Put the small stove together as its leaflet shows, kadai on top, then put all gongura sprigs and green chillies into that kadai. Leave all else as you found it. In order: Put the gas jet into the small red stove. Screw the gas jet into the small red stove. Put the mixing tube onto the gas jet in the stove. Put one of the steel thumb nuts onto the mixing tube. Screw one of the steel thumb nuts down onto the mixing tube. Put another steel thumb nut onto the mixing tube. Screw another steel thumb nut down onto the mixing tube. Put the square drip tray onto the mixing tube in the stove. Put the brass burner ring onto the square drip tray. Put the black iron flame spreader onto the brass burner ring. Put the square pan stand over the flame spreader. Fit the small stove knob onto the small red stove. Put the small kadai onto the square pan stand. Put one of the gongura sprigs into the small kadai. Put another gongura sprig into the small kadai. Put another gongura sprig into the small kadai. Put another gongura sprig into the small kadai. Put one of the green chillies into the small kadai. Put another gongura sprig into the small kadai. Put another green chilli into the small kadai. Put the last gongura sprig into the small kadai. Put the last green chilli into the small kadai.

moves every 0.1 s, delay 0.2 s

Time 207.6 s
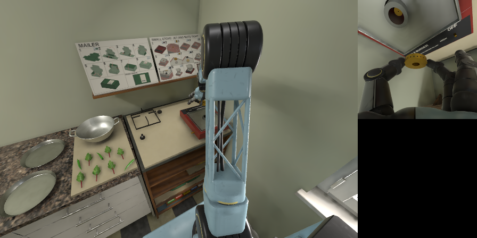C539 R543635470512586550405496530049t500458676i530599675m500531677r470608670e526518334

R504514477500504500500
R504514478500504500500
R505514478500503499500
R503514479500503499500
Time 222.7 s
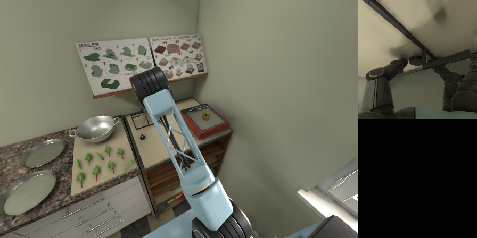C539 R454670490512584553403498525048t500463676i530624657m500535678r470624657e475552359

Rt500502500m500497500
Rt500506500m500493500
Rt500510500m500490500
Rt500511500m500489500
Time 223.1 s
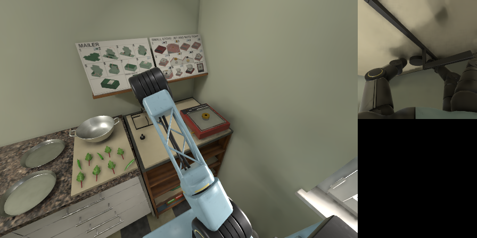C539 R455670490513584553403499525048t500462676i530625657m500534678r470624657e474552358

Rm500499500
Rt500503499i500499501m500493498r500498501
Rt500507497i500495504m500484494r500493506
Rt500511496i500491508m500477492r500492506
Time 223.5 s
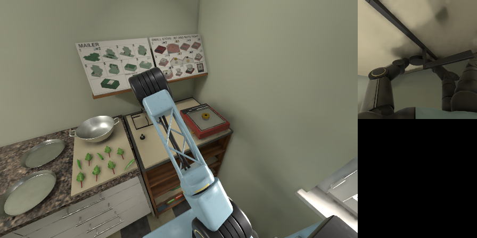C539 R455670490513584553403499525038t500468676i530625657m500529679r470624657e474552358

Rt500512496m500480493r500492506
Rt500514496i500492506m500480493r500492506
Ri500492506r500492505
Ri500492506r500492505
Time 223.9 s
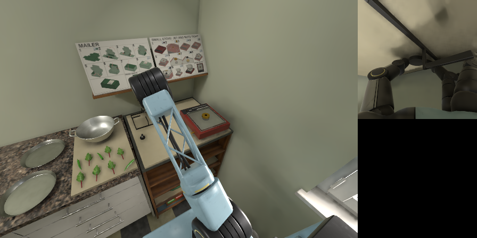C539 R455670490513584553403499525036t500467676i530617663m500526678r470616664e474552358

Rt500512497i500492505m500482495r500492505
R502498500t500511497i500495503m500485495r500492505
R506494501t500512497m500483495r500492505
R510490501t500513496i500494504m500480493r500491504
